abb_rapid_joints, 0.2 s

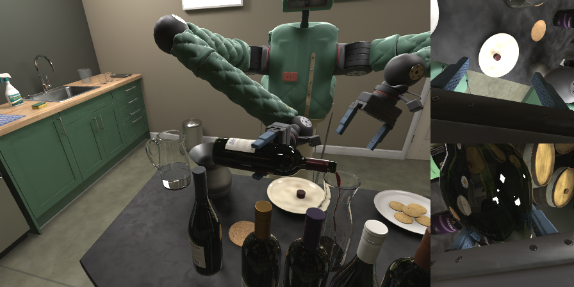R joints 111 23 -127 113 19 -105 -143, 854 -104 269, 89 -45 -1, -1 -4 100, 75. L joints 120 58 -118 130 94 -49 90, 640 156 247, 26 -43 -87, 26 -83 49, 108. Torso joints 733. Camera 1361 -50 577, -85 -27 -45, -27 96 -5
T_ROB_R: MoveAbsJ [110.9,22.8,-126.9,112.9,18.8,-104.7,-143.3], vmax, fine, tool0;
T_ROB_R: g_MoveTo 75.3;
T_ROB_L: MoveAbsJ [120.2,57.7,-118.2,130.3,94.5,-49.0,89.6], vmax, fine, tool0;
T_ROB_L: g_MoveTo 107.8;
Set_torso [733.2];

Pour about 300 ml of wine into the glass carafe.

T_ROB_R: MoveAbsJ [111.2,22.8,-127.0,113.0,18.8,-104.8,-143.8], vmax, fine, tool0;
T_ROB_R: g_MoveTo 65.1;
